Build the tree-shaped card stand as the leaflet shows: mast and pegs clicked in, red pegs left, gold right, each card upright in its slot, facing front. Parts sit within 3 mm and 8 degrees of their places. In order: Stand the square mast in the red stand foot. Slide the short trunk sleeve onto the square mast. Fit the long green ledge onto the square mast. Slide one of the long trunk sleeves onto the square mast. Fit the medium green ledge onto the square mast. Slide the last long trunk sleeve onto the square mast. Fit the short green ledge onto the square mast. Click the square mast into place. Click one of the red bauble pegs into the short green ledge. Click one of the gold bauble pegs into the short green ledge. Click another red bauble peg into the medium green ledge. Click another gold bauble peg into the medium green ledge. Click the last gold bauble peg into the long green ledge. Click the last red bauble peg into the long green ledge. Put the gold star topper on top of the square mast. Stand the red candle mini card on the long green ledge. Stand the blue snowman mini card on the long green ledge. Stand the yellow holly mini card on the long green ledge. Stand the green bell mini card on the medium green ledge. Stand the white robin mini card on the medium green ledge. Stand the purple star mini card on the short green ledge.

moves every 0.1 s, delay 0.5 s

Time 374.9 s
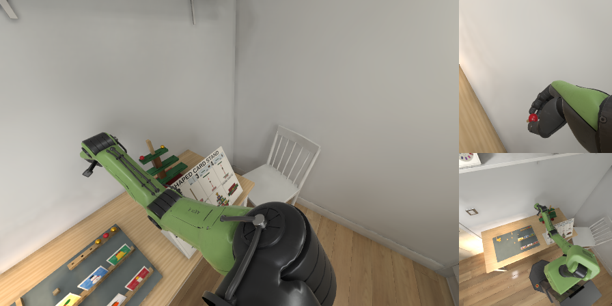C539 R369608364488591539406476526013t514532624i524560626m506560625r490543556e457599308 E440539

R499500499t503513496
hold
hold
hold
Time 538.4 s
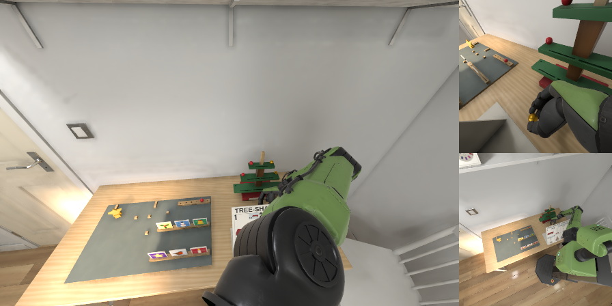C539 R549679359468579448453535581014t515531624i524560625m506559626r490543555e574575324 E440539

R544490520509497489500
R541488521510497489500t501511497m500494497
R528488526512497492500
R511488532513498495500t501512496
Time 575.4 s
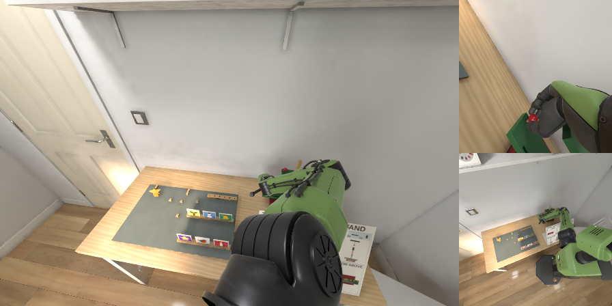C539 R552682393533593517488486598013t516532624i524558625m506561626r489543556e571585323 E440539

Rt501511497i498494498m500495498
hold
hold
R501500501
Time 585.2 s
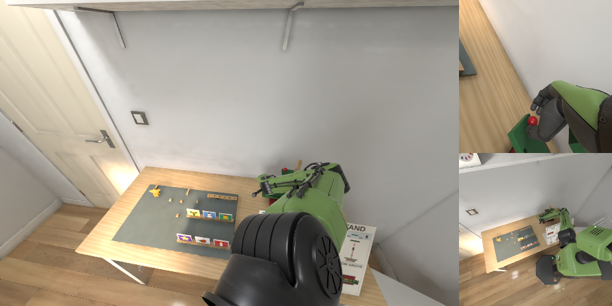C539 R551684394531594517479489597030t515525624i524569625m506569626r490540566e570586322 E440539

R500482500501500499500
R499478500502501497500
R498476499504502495500t500501500
R493475500507503494500
R489475501510504495500
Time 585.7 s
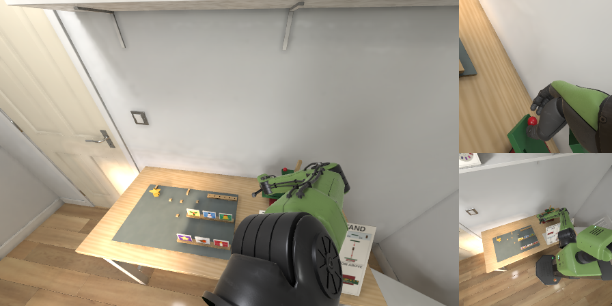C539 R551684394531594517479489597030t515524625i524569625m506569626r490540566e570584324 E440539

R491480499511506496500
R494487497509508498500
R490497497505509502500
R481504498502508506500
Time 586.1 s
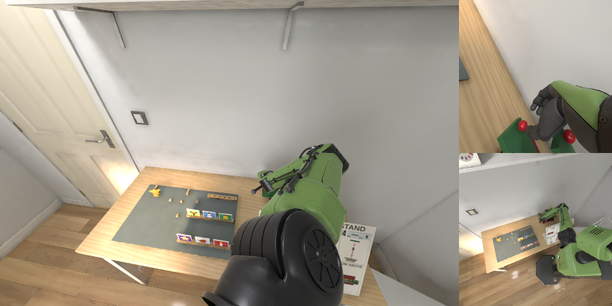C539 R550674394536591521480486597030t516524625i524569625m506569626r490540566e564569333 E440539

R470509497500506509500
R462511496498505510500
R459509495498504508500
R463506495498503507500
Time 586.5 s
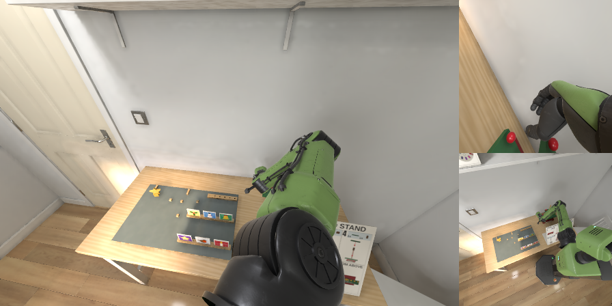C539 R547666394542586529489473596030t516524625i524569625m506569626r490540566e566572332 E440539

R477503496
R493501499500500502500
hold
R501500500
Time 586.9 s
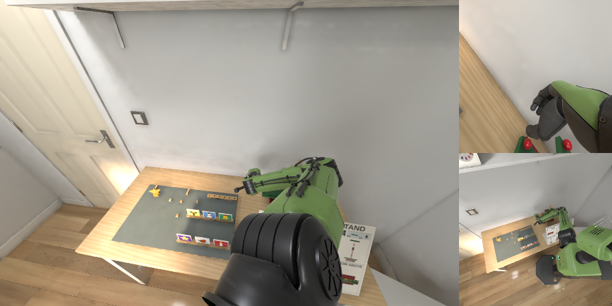C539 R532671393534591524502474596030t516524625i524569625m506569626r490540566e566591323 E440539

hold
hold
R500499499
hold
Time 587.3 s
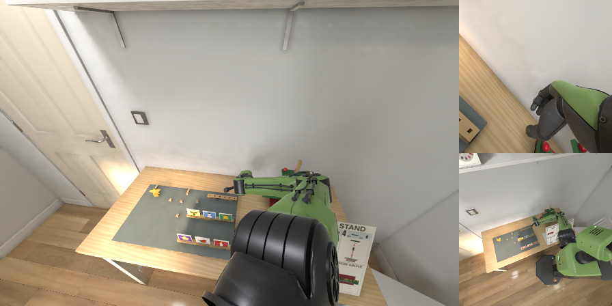C539 R524672392529593522505476597030t516524625i524569625m506569626r490540566e564596322 E440539

hold
R500500499
hold
hold
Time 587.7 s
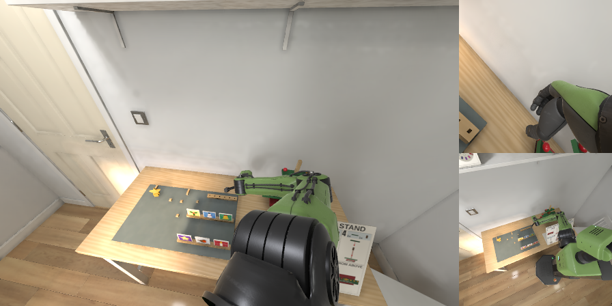C539 R524672391529593522505476597030t516524625i524569625m506569626r490540566e564596322 E440539

R500500500 B504500502
B515500509
B530500518
B543501526
B553502532
R495501501 B557502535
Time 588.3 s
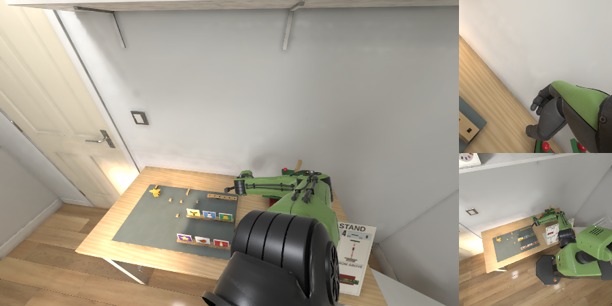C539 R524672391529593522505475597030t516524625i524569625m506569626r490540566e564595323 E440539

B556502532
B549501528
B538501522
R503499498500500500500 B524500514
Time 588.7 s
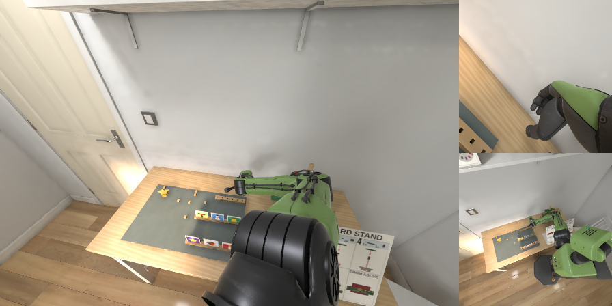C539 R524672391529593522505475597030t516524625i524569625m506569626r490540566e559595325 E440539

R504498498 B511500507
B512500510
B526501521
B541501533
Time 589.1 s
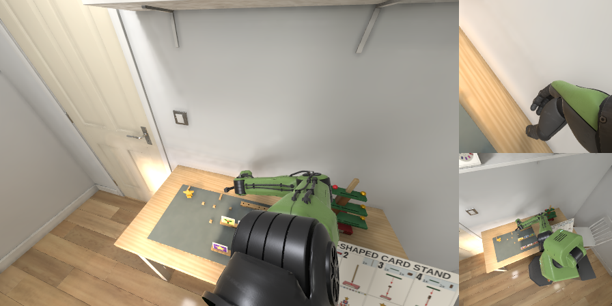C539 R525672391529593522505476597030t516524625i524569625m506569626r490540566e563596323 E440539

R490502504 B549502539
R492502503 B551502542
B546502537
B534501525
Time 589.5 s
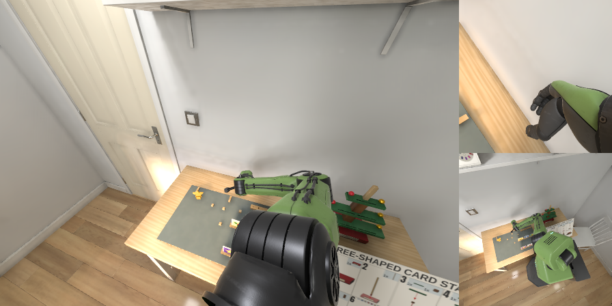C539 R523672392529593522505475597030t516524625i524569625m506569626r490540566e559596325 E440539

R505498497 B517500512
R505499498
hold
hold
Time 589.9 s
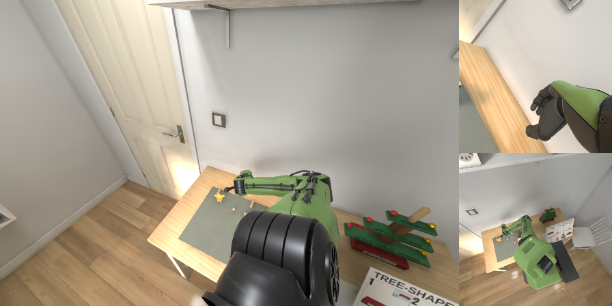C539 R525672391530593522505476597030t516524625i524569625m506569626r490540566e562596322 E440539

hold
hold
hold
hold
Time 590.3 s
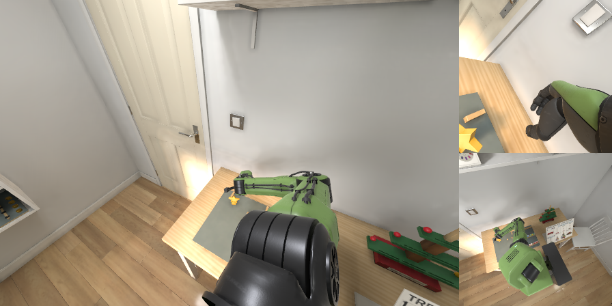C539 R525672391530593522505476597030t516524625i524569625m506569626r490540566e565596322 E440539

hold
hold
R485503494498503499500t499499500i499501501m500502500
R471506488495506499500
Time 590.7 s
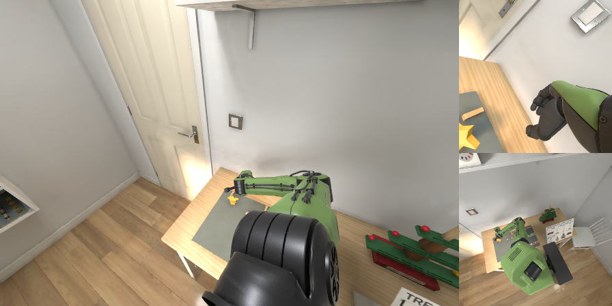C539 R525672391529593522505476597030t516524625i524569625m506569626r490540566e565596322 E440539

R462506485492507500500i500501500
R460504484491505500500t500499500
R463503484491503500500
R469501486493501501500
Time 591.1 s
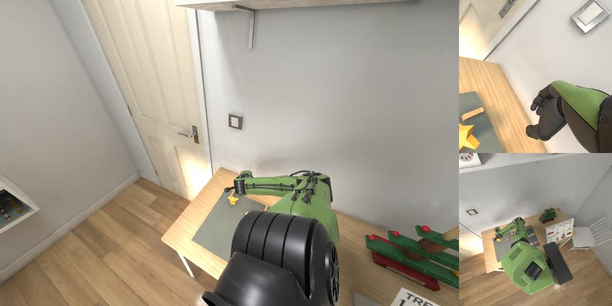C539 R524672391530593522505476597030t516524625i524569625m506569626r490540566e563599321 E440539

R481500492496500501500
R493500497
hold
hold
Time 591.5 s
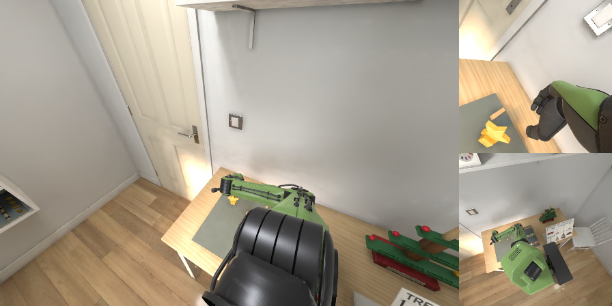C539 R508675384531595508514487598032t515523625i524570625m506571626r490540566e550614317 E440539

hold
hold
R500515499497501500500
R500529499495501501500
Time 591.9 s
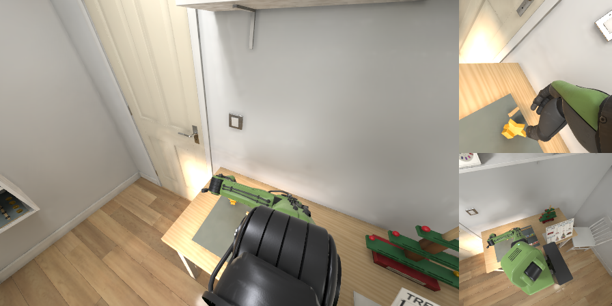C539 R501675381530595503514493599032t515523625i524570625m506571626r490540566e546617316 E440539

R502531499496500502500
R505525500498500503500
R506520499499500503500
R505516499
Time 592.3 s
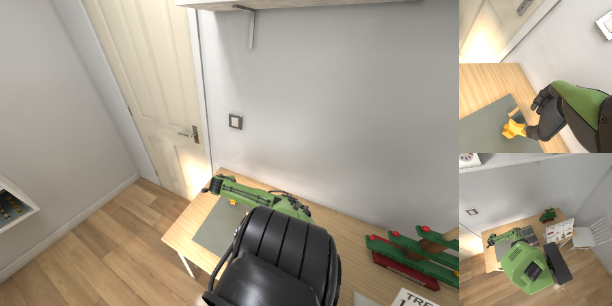C539 R501677381530595501515495599032t515523625i524570625m506571626r490540566e545618316 E440539

R504512499500500502500
R503509500
R502506500
R500502499500500500500
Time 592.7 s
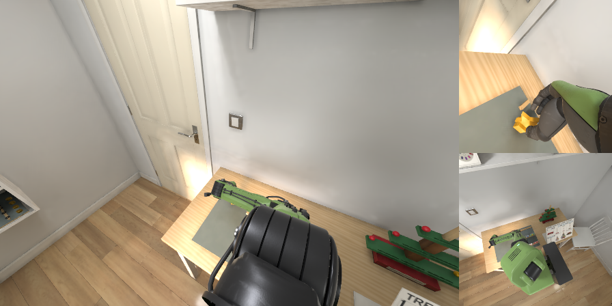C539 R503689380527596496515500599032t515523625i524570625m506571626r490540566e542621313 E440539

hold
hold
hold
Rt500506500i500496500m500494500
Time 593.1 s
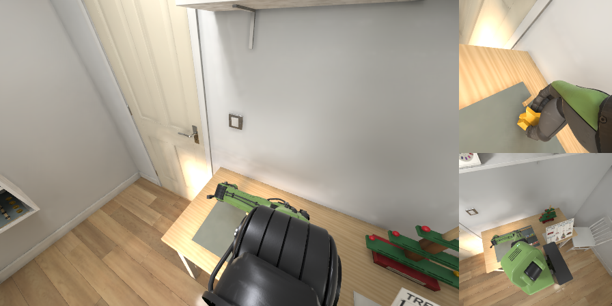C539 R504693380525597496515500599032t515523625i524570625m506571626r490540566e542621312 E440539

hold
Ri500495500m500494500
Rt500505500i500495500m500494500
Rt500504500m500494500
Rt500504500i500495500m500494500
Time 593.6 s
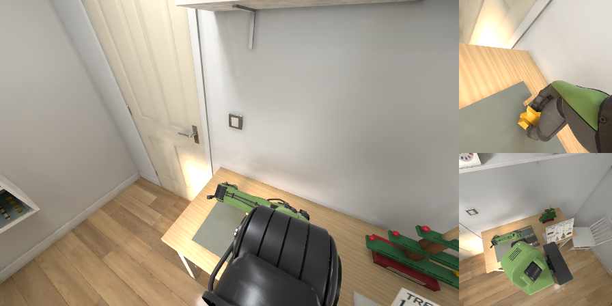C539 R504693380525597496515500599031t515524625i524570625m506570626r490540566e542622312 E440539

Rt500505500i500495500m500494499
Rt500505500i500495500m500494499
R500500500t500505500i500495500m500494500
Rt500501500i500495500m500499500
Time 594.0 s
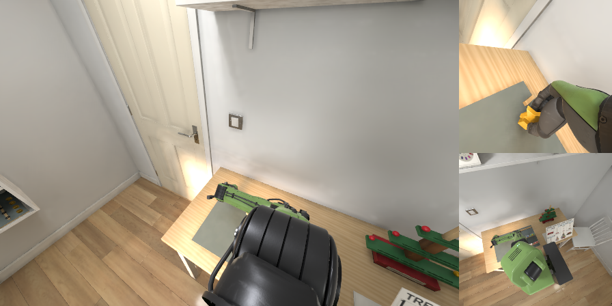C539 R504693380525597496515500599016t515531625i524563625m506561626r490540566e542622312 E440539

Rt500506498i499498499m500498498
Rt501514495i498495498m499495496r500500498
R500500500t502522492i498493497m499491495r500500497
Rt502521492i498491497
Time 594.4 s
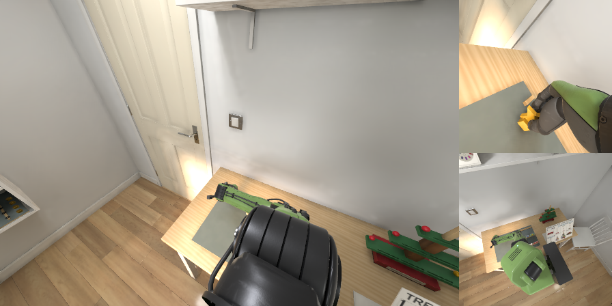C539 R504693380525597496515500599008t515534625i524559626m506556626r490540566e542622312 E440539

Ri498491496m499490495r500500497
Rr500500497
hold
Rr500500497
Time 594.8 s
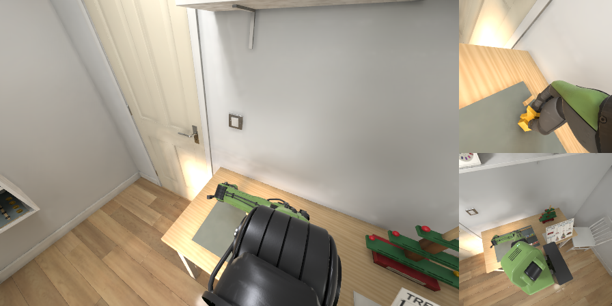C539 R504693380525597496515500599005t515536624i524558625m506556625r490540564e542621312 E440539

hold
R500497500
R500492499501500499500r500501498
R499485498502500498500
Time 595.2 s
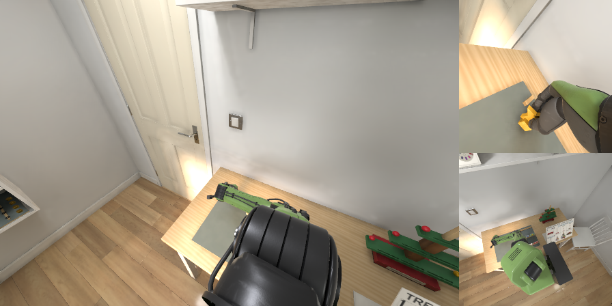C539 R504693380525597496515500599005t515537624i523558625m505556625r490540561e542621312 E440539

R499479498502500498500
R497472500503500497500r500501499
R494464502504500497500
R487460508503499497500
R478463516502498497500r500501499
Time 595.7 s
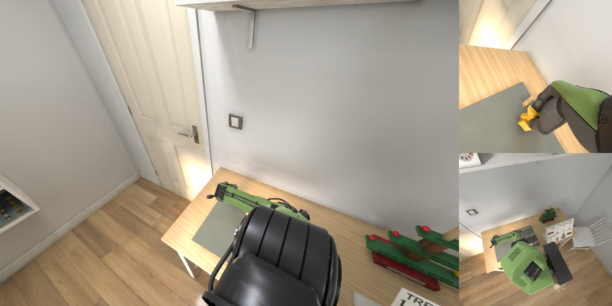C539 R504691380526597497515499599005t515537624i523558625m505556625r490541558e544620312 E440539

R471466523500496498500
R468470526499495499500
R468472527498494500500
R468471527498494501500
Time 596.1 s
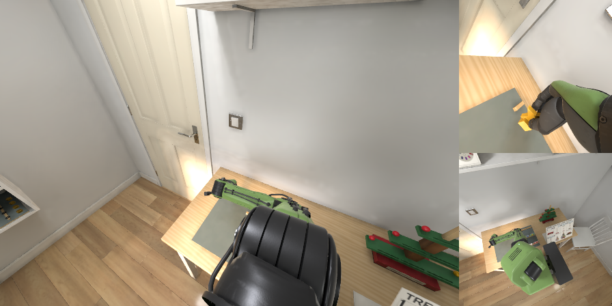C539 R502677381530595502515494599005t515537624i523558625m505556625r490542557e545617316 E440539

R468469526498494501500
R468469524498493501500
R469467523498492501500
R470465521499492501500
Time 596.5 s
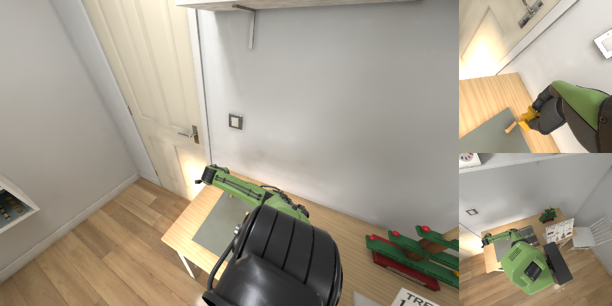C539 R490663391532595503509494599005t515537624i523558625m505556625r490543556e532616323 E440539

R471464519499492502500t501519493
R472462518499492502500
R473460517498491502500
R473459515499491501500
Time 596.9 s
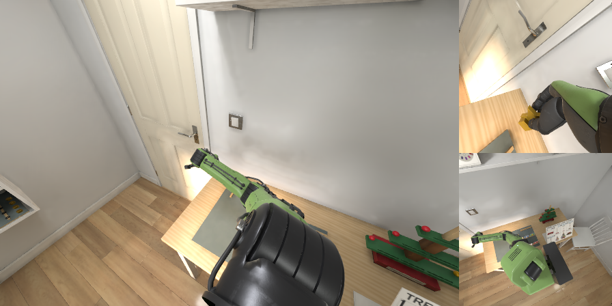C539 R476650402530595503499498600005t515537624i523558625m505556625r490543556e517612329 E440539

R475458513499491502500
R477457512499490502500
R479457510500490501500
R482459508501491501500
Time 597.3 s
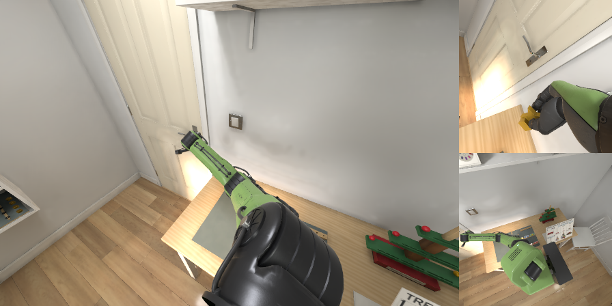C539 R463634410528596504487500599005t514537624i523558625m505556625r490543556e503603334 E440539

R488470505501494501500
R495486502
R499497500
R500500500500500500500
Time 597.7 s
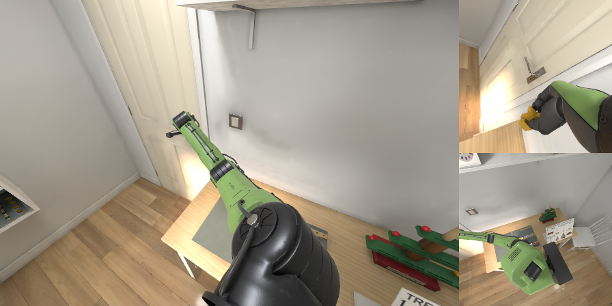C539 R453616416525597506473502596005t514537624i523558625m505556625r490543556e492592338 E440539

hold
B498500498
B490500492
B479500482
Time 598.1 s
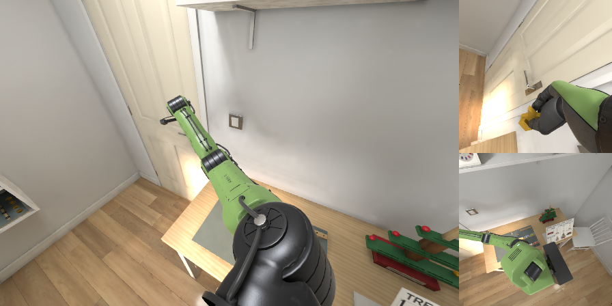C539 R448606418524597508465500594005t514537624i523558625m505556625r490543556e489587340 E440539

B468501471
R507497499 B459502461
B450502455
B443503451
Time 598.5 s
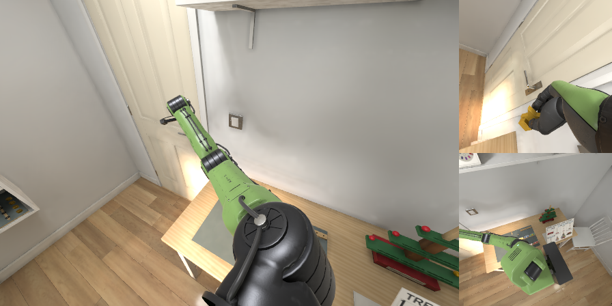C539 R448606418524597508465501594005t514537624i523558625m505556625r490543556e490587339 E440539

B438503446
R501498498 B435504443
B433504442
B433504443
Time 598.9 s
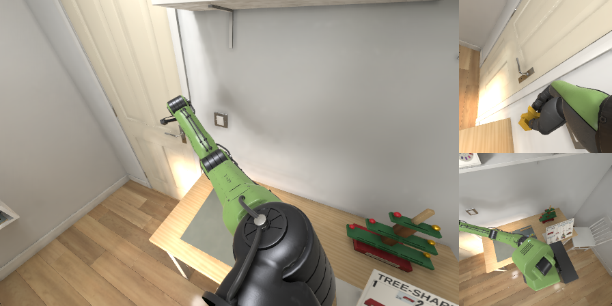C539 R449606418524597508466501594005t514537624i523558625m505556625r490543556e494587338 E440539

B434504446
R498499499500500500500 B439504449
R498500499 B444503454
R498500499 B452503462
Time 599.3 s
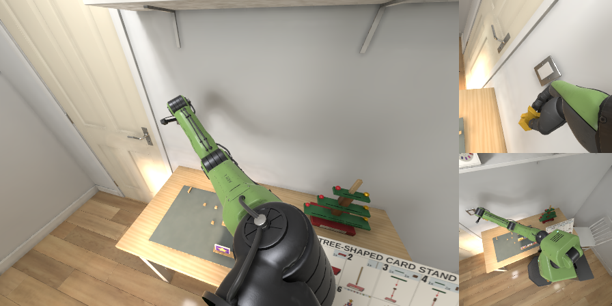C539 R449606418524597508466501594005t514537624i523558625m505556625r490543556e495587338 E440539

B460502469
B470501477
R496501500 B481501486
R495501500 B492501492
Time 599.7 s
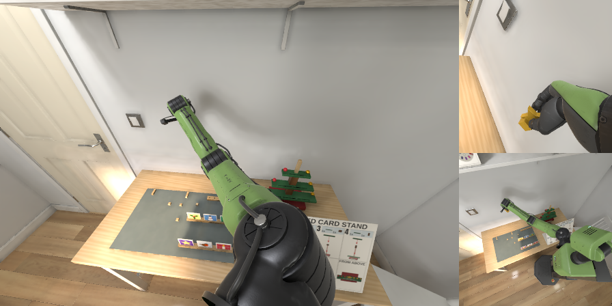C539 R449605419523597508466500594005t514537624i523558625m505556625r490543556e492587339 E440539

R496502500 B495501491
B491501479
R503500500 B483501463
R508497500 B476502449
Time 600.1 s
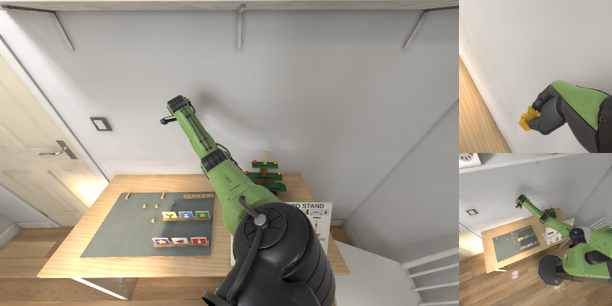C539 R448605419523597508466500594005t514537624i523558625m505556625r490543556e489587340 E440539

B471502440
R503498499 B468503436
B467503433
B468503435
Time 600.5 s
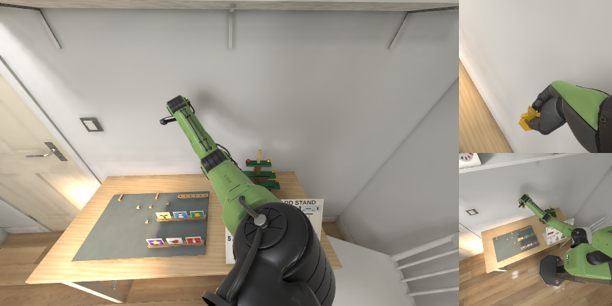C539 R449606418524597508466501594005t514537624i523558625m505556625r490543556e494587339 E440539

B470502440
B475502449
B481502460
R496500499 B488501474
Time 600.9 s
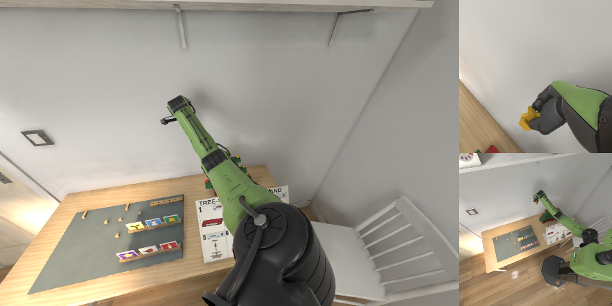C539 R449606418524597508466501594005t514537624i523558625m505556625r490543556e493587339 E440539

B495501489
R495501499t500519493i499491497m500489495
hold
hold
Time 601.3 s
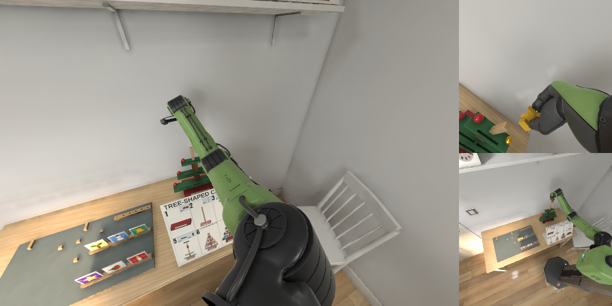C539 R448606419523597508466500594005t514537624i523558625m505556625r490543556e490587340 E440539

R503499500
hold
hold
hold
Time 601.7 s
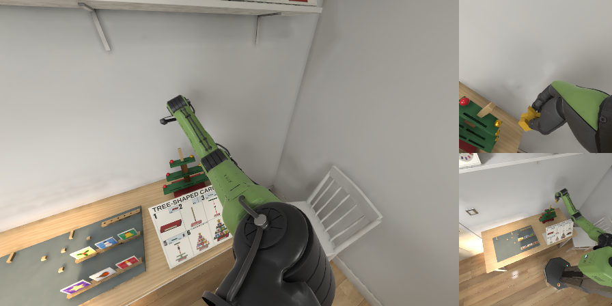C539 R448606418523597508465500594005t514537624i523557625m505556625r490543556e489587339 E440539

hold
hold
R485495493500495501500 B500500500
R468491486501490501500
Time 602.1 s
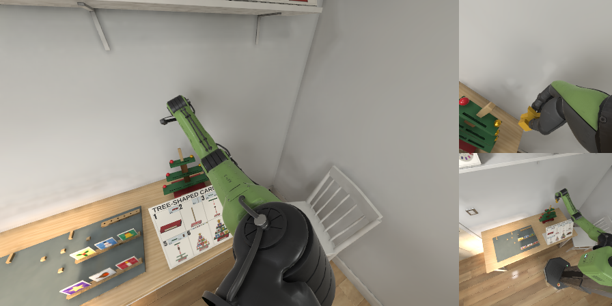C539 R448606418523597508466500594005t514537624i523557625m506556625r490543556e488587340 E440539

R460490482502487501500
R462493483502488501500
R474505489501492501500
R488518495
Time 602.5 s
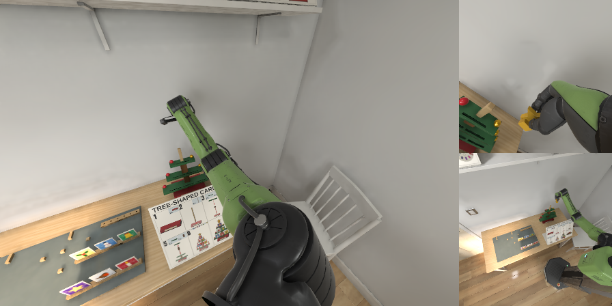C539 R448606418523597508465501594005t514537624i523557625m506556625r490543556e487587339 E440539

R496522499
R498518500t502519493i499492497
R499513500
R499510499
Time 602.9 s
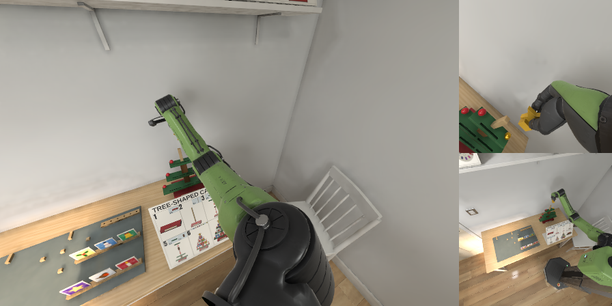C539 R432602412520597514449498586005t514537624i523557625m506556625r490543556e481588336 E440539

R500505499
hold
hold
hold
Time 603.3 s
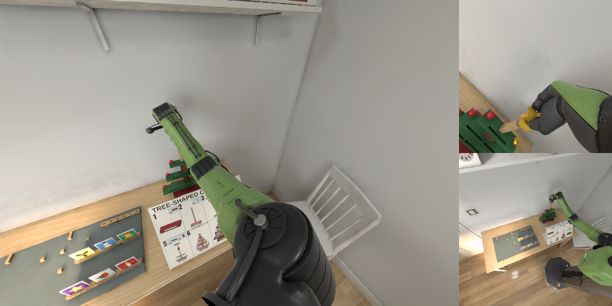C539 R430611411520597514448498586005t514537624i524557625m506556625r490543556e481591334 E440539

hold
R500501500
R500502500499500500500
R500504500
